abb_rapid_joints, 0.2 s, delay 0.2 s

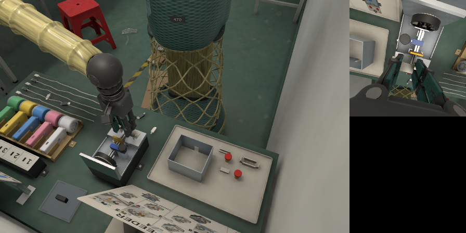R joints 114 38 66 112 102 74 86, 710 -97 158, 1 1 -100, -29 -96 -1, 32. Torso joints 610. Base. Camera 1140 167 815, -59 -13 -79, -17 98 -4
MoveAbsJ [113.5,38.4,66.4,112.4,102.2,74.4,85.5], vmax, fine, tool0;
g_MoveTo 32.3;
Set_torso [610.1];
Set_base [0.0,0.0,0.0];

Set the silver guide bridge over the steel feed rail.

MoveAbsJ [113.0,40.0,65.2,113.6,100.9,74.1,83.1], vmax, fine, tool0;
g_MoveTo 22.5;
